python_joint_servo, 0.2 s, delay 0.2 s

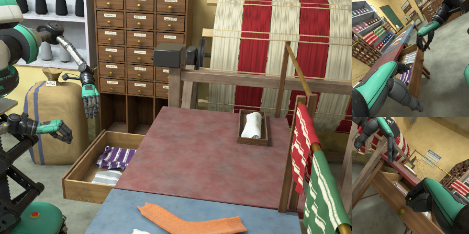R joints 19 47 -69 135 -44 -54 75, 371 -6 798, 54 24 -81, 73 34 59, 0, tips 14 43 124, 21 52 126, 4 50 125, -13 51 121, -28 53 109. L joints 22 94 -39 130 118 -25 -53, 377 200 835, 10 -21 -97, -45 86 -23, 96, tips 15 12 123, 21 -106 124, 4 -106 125, -13 -106 122, -28 -103 103. Torso joints 211. Base. Camera 1038 -1337 1513, -15 91 -39, 98 17 3
right.servo_j([0.326, 0.825, -1.212, 2.348, -0.764, -0.937, 1.307])
right.gripper.move(0.000)
right.move_thumb(0.014, 0.043, 0.124)
right.move_index(0.021, 0.052, 0.126)
right.move_middle(0.004, 0.050, 0.125)
right.move_ring(-0.013, 0.051, 0.121)
right.move_little(-0.028, 0.053, 0.109)
left.servo_j([0.381, 1.639, -0.678, 2.268, 2.054, -0.439, -0.928])
left.gripper.move(0.096)
left.move_thumb(0.015, 0.012, 0.123)
left.move_index(0.021, -0.106, 0.124)
left.move_middle(0.004, -0.106, 0.125)
left.move_ring(-0.013, -0.106, 0.122)
left.move_little(-0.028, -0.103, 0.103)
torso.move(0.211)
base.move(0.000, 0.000, 0.000)

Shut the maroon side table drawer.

right.servo_j([0.302, 0.800, -1.213, 2.302, -0.810, -0.936, 1.341])
right.move_thumb(0.015, 0.046, 0.123)
right.move_index(0.021, 0.049, 0.125)
right.move_middle(0.004, 0.049, 0.124)
left.move_thumb(0.015, 0.013, 0.123)
left.move_ring(-0.013, -0.107, 0.122)
left.move_little(-0.028, -0.105, 0.102)
